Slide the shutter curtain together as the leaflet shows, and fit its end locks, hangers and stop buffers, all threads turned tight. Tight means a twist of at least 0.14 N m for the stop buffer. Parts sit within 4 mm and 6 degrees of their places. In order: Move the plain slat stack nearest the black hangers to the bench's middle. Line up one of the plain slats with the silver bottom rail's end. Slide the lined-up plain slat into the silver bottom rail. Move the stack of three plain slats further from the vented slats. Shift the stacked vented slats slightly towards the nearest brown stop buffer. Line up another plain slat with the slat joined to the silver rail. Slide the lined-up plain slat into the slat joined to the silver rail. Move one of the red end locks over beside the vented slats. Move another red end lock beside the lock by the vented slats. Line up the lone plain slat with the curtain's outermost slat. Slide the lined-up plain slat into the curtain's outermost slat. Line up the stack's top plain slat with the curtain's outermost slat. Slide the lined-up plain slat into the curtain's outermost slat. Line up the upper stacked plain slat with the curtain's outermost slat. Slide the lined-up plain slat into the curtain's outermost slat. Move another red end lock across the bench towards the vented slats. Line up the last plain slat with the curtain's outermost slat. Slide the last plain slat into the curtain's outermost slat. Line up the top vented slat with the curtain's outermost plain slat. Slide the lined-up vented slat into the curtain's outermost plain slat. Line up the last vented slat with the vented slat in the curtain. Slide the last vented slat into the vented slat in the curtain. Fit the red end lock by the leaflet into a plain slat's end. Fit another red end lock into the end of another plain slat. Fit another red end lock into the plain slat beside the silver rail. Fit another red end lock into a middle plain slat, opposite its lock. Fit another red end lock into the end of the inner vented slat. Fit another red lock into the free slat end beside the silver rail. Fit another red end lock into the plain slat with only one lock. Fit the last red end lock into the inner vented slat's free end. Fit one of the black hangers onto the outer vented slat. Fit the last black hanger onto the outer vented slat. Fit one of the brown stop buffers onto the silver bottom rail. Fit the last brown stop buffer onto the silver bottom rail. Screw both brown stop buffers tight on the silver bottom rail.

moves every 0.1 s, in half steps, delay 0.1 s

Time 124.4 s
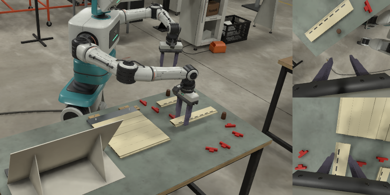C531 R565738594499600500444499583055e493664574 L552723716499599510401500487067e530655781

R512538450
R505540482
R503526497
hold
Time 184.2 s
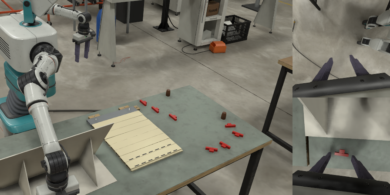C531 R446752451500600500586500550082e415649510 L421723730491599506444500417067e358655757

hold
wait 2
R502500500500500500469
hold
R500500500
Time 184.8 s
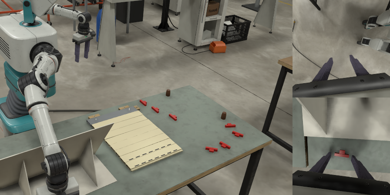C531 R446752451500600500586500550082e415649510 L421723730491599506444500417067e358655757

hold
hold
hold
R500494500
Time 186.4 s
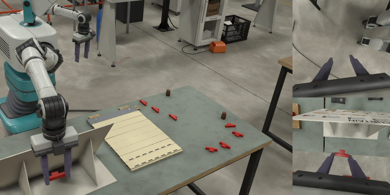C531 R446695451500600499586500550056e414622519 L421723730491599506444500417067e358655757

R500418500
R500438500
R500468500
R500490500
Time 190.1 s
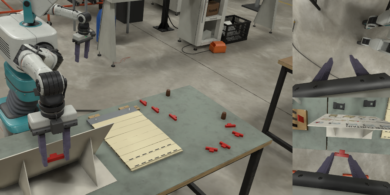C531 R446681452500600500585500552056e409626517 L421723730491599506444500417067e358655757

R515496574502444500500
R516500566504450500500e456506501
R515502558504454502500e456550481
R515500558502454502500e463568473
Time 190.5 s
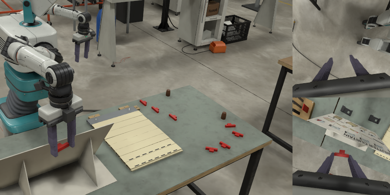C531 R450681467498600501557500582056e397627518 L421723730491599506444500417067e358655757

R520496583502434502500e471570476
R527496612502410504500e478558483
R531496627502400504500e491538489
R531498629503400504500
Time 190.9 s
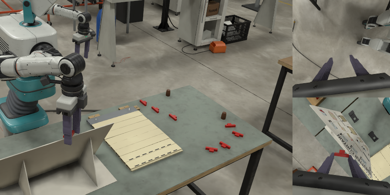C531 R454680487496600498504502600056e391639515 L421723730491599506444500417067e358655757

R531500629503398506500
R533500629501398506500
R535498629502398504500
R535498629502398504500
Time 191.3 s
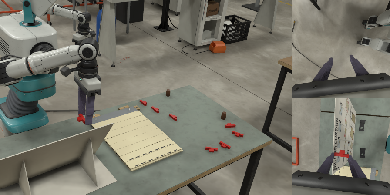C531 R460680511495600494441502581056e394640514 L421723730491599506444500417067e358655757

R535500629500398504500e555478499
R535500629500398504500e553454509
R534500631500398504500e565454512
R536500631500398502500e575458515
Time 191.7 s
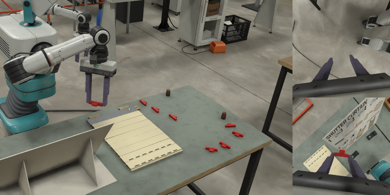C531 R469679542500599488400500508056e409633514 L421723730491599506444500417067e358655757

R538502632500398502500e582458522
R536502633500398500500e585458531
R536500635502398500500e599476532
R536500635502398500500e614494536
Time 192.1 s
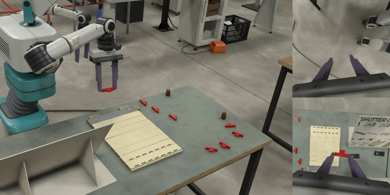C531 R476678570509599488423499436056e428625520 L421723730491599506444500417067e358655757

R536502633502400500500e601486547
R534502631502402498500e578468558
R529500622504410499500e559466560
R527500610504420498500
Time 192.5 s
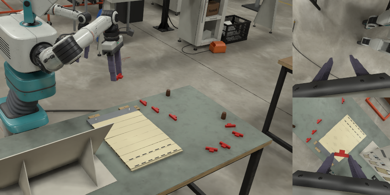C531 R484678598516599496487498401056e446618533 L421723730491599506444500417067e358655757

R525502596504428498500
R522502583504438500500
R514502554504462500500
R505502523
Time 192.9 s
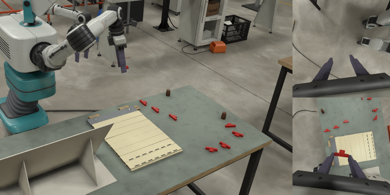C531 R488678615517598504533498405056e453614541 L421723730491599506444500417067e358655757

hold
hold
B501500500
B505500500
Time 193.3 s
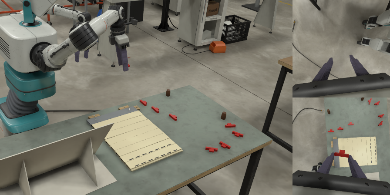C531 R489678618517598506538500408056e454614542 L421723730491599506444500417067e358655757

R500500500 B512500501
B522500501
B532500501
B540500502
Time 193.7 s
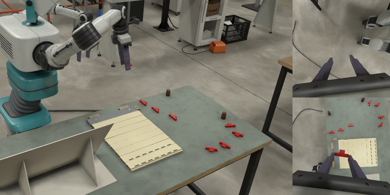C531 R494678622517598507538500408056e461614548 L426723734492599506444500417067e365655763

B547500502
B554500502
B560500503
B564500503
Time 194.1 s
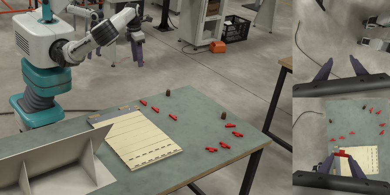C531 R511678636517598507539500408056e480614563 L442723748492599506445500417067e382655777

B566500503
B568501503
B568501503
B567500503
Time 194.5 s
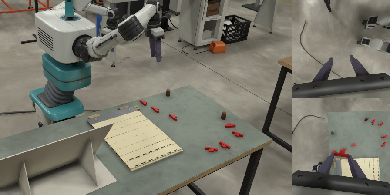C531 R535678656516598507540500408056e504614582 L465723767491599506446500416067e405655795

B564500503
B561500503
B556500502
B549500502
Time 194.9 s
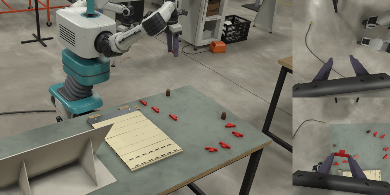C531 R554678672516598507540500408056e521614596 L483723782491599506446500416067e420655808

B542500502
B534500502
B525500501
B516500500
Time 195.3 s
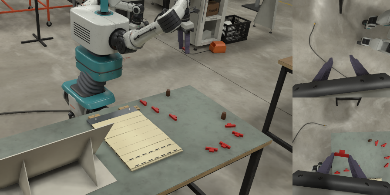C531 R570678686516598507541500409056e538614610 L499724796491599505447500415067e436655821

B507500500
B501500497
B499500490
B499500482
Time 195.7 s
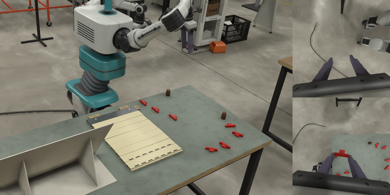C531 R572678687516598507540500408056e539614610 L501723797491599505446500416067e439655823

B498500474
L502500500 B498500466
R498500498 B498500459
B497500452
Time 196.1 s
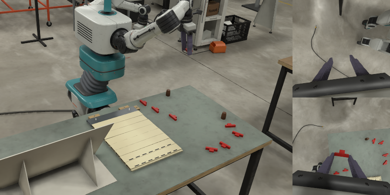C531 R570678675517598505532500405056e529614600 L510723791492599506439500421067e451655822

B497500446
L500500498 B496501440
R500500498 B496501435
B495500430
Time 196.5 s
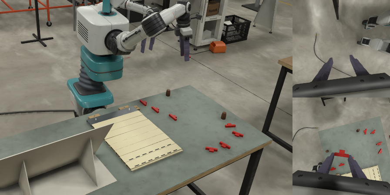C531 R564678653518598503515500401056e510614586 L525724778493599508426500432067e473655818

B495500426
B495500423
B495500421
L500500500 B495501419
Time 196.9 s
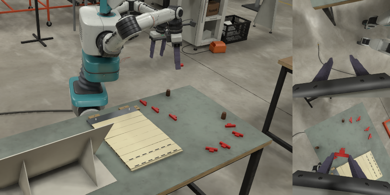C531 R551678626518598499493500400056e481615573 L540723757495599509413500451067e500655807

B495501418
B495500417
B495500418
B494500420
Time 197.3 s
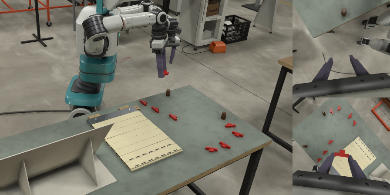C531 R532678604517598495471500404056e457615568 L550724734497599510404500471067e519655794

B494501422
B495501424
B496500428
B496500433
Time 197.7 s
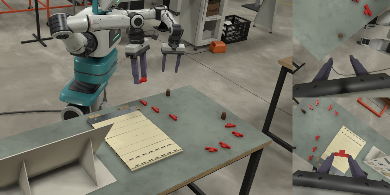C531 R503678584515598490446500416056e418615569 L555723704500599511400500498067e543655768

B496500438
B496500443
B497500449
B497500456
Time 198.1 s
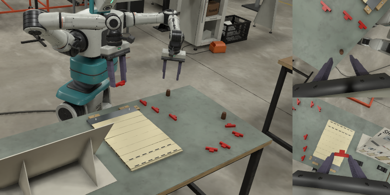C531 R480678574513598488432500427056e395615575 L554723683502599510401500516067e554655749

R502500501 L502500501 B497500463
B498500470
B499500477
R503500499 B499500485
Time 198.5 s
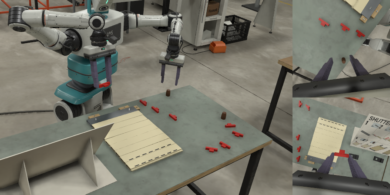C531 R467678571512598486424500435056e383614580 L552723671503599510404500527067e558655738

L501500503
hold
hold
R502500501
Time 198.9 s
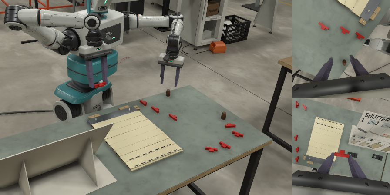C531 R465678570511598486423500436056e382614581 L551723669503599510404500528067e558655737

hold
hold
R502512496502530501500
R502526490502560501500
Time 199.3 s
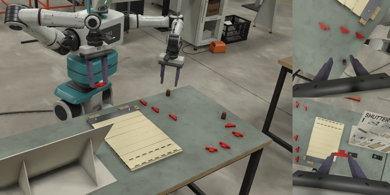C531 R465679570510599486418500443056e384613581 L551723669503599510404500528067e558655737

R504534486502576501500
R502536486503586499500e540478505
R502540486503596499500e544492491
R505542485503600499500e543508478
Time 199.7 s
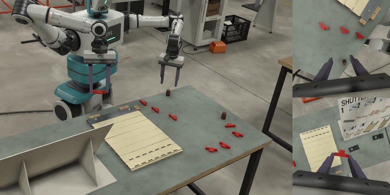C531 R466686568501599485400500494056e390608583 L551723669503599510404500528067e558655737

R506544487503602497500e539516472
R506544487503604497500e532520473
R506544487502606496500e531516479
R508544488502606496500e524518480
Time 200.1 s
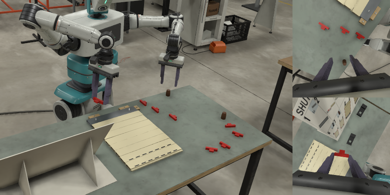C531 R467696565491599491425499566056e399610578 L551723669503599510404500528067e558655737

R508544488502604496500e519518482
R508544488501604494500e518512489
R510544487498604495500e512514488
R510542487498604495500e508518486
